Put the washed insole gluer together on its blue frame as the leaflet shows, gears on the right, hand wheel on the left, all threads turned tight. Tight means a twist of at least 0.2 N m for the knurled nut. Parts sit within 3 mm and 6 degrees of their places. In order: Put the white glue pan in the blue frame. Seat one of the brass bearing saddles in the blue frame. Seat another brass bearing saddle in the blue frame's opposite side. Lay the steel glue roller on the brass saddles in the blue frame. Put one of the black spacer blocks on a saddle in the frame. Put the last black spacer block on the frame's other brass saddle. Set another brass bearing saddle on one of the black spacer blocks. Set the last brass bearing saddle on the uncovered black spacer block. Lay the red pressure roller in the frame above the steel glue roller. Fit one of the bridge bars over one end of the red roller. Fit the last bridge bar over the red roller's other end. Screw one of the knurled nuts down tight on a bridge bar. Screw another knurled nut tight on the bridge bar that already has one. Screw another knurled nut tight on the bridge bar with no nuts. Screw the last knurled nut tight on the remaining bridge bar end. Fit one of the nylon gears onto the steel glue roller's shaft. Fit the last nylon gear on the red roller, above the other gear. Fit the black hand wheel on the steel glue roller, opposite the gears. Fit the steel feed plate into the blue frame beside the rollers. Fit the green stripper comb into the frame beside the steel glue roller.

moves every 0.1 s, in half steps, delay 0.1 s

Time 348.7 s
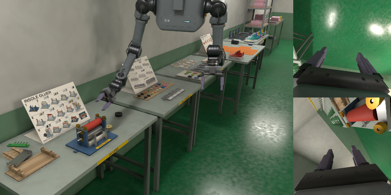C522 R436660618477523406542590512057e473604745 L596627606499594465595491471094e624607706

R548446454512444553500e404466496
R560446450515446556500e402460486
R562454462517448558500e403454482
R558468483517448560500e405446481
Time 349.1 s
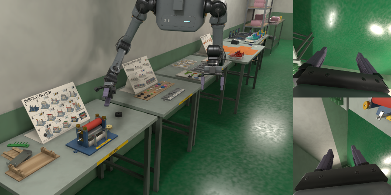C522 R448649608505531405492595530057e452595743 L596627605499594465595490471094e624607706

R548486507518450562500e410438484
R536500528520454561500e416432487
R523510547521456559500e423428492
R506518562521458557500e430426497
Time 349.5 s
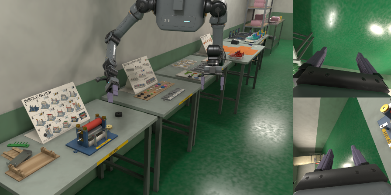C522 R456648613519551416439573531057e434581740 L596627605499594465595490471094e624607706

R491522573521462555500e439424499
R480524579522466551500e447426502
R469522583523468547500e454428505
R461518587522472543500e461432509
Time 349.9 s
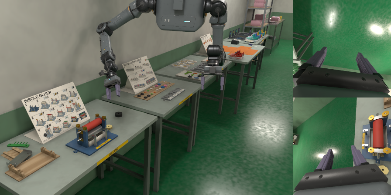C522 R452653631515571431409538519057e422564741 L596627606499594465595491471094e624607706

R459514583519476537500e469436510
R460512579518480531500e478444510
R462508570517484527500e481450510
R467506561515486524500e487462508
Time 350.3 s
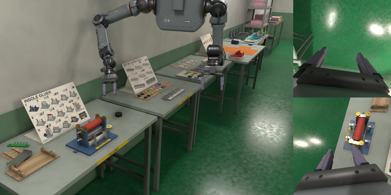C522 R443656649505583444401511507057e416551743 L596627606499594465595491471094e624607706

R472504548512488518500e491470508
R480502536508492513500
R488500521505496507500
R496500509
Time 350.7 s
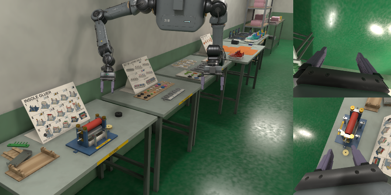C522 R438656657499586450400500501057e414546745 L596627606499594465595491471094e624607706

hold
R500500500
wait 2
R500506500e500506498 L500506500e500506500
R500520500e500520498 L500520500e500522500
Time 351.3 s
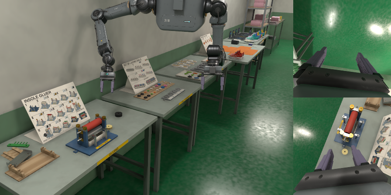C522 R438656657499586450400500501057e414546745 L596627605499594465595490471094e624607706

R500536500e500536498 L500536500e500536500
R500548500e502546498 L500546500e500542502
R500552500e502550498 L500552500e503540504
R502544500e502544500 L500546500e502540502
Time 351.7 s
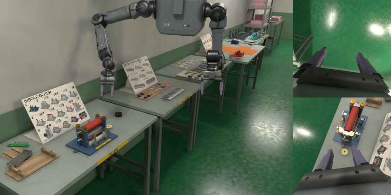C522 R438665657500586450400500501057e414553745 L596636605499594465595490471094e624613706

R500538500e500540500 L500538500e500540500
R498528500e498532502 L500528500e497540496
R500514500e498518502 L500514500e497528496
hold
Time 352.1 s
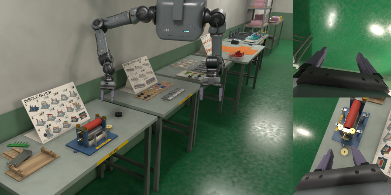C522 R438673657500586450400500501057e414562745 L596644606499594465595490471094e624622706

hold
hold
hold
R500524502500500500508
R500550502
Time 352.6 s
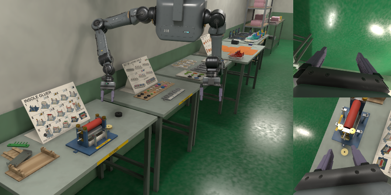C522 R438673657499586450400500501057e415564745 L596644605499594465595491471094e624623705

R504568501
R502576500
R500580500
R500580502
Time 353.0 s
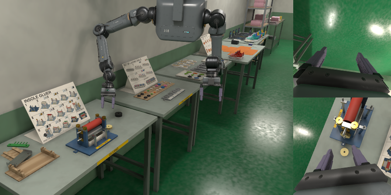C522 R439689657500586450400500501065e419576742 L596644605499594465595490471094e624623705

R501580504
R502576502
R502562502502500500500
R500544502
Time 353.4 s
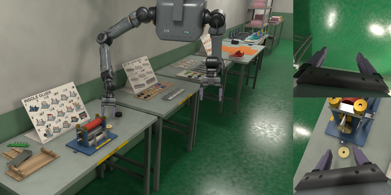C522 R439706658500587450400500501065e425588738 L596644605499594465595490471094e624623705

R498522500
hold
hold
R498516500
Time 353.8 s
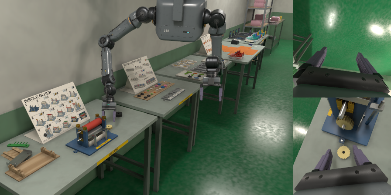C522 R439710658500587450400500501065e427590737 L596644605499594465595490471094e624623705

R496532499
R500538498
R500538500498502500500
R498532502
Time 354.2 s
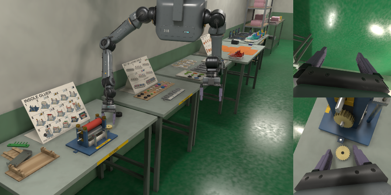C522 R438716657500587450400500501065e430594735 L596644605499594465595490471094e624623705

R500524502500500502500
R500512498
hold
hold
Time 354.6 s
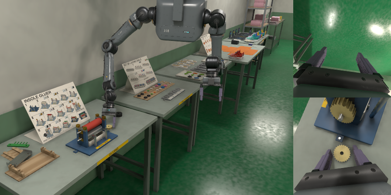C522 R438722657499587450400500501065e433598733 L596644605499594465595490471094e624623705

R498500502500500500464
hold
hold
hold
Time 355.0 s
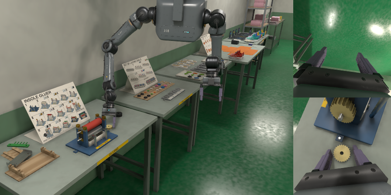C522 R438722658499587450400499501065e433597734 L596644605499594465595490471094e624623705

hold
hold
hold
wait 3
R500482498500502498500
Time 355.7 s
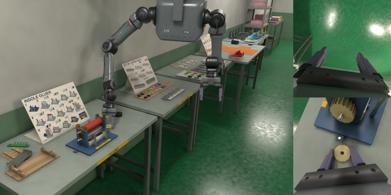C522 R438722658499587450400500501046e433597734 L596644605499594465595490471094e624623705

R502466498499510494500
R499466496495532485500
R500472492491556475500
R500478490488570468500
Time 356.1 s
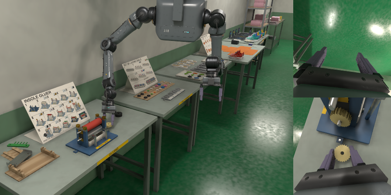C522 R438715657497585448402508519046e431595738 L596644605499594465595491471094e624623705

R498480488483578464500
R498482488480578461500
R502482487480576459500
R500482488478576459500
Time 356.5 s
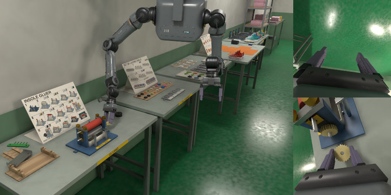C522 R438711654489580442435539565046e435598745 L596644605499594465595491471094e624623705

R500482488476576458500
R500484490473574456500
R498484490471572455500
R500484490471570453500
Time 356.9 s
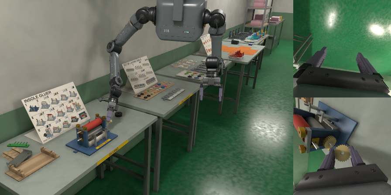C522 R438707652479574436496565576046e442603751 L596644605499594465595491471094e624623705

R500482488469568453500
R500482488466566451500
R500484490464564450500
R498484490462564450500
